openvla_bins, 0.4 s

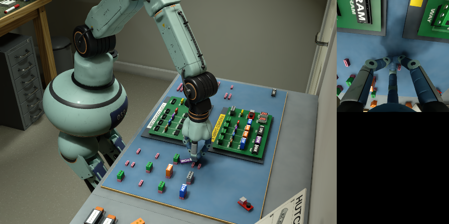R 86 138 1208, -1 82 57, 72 40 -57, 0, tips 0 -7 147, 6 4 147, -6 4 147. Base. Camera 1684, 1 -83 -56

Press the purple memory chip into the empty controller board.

115 116 115 128 128 128 13 128 116 130 141 135 131 115 135 131 128 128 128
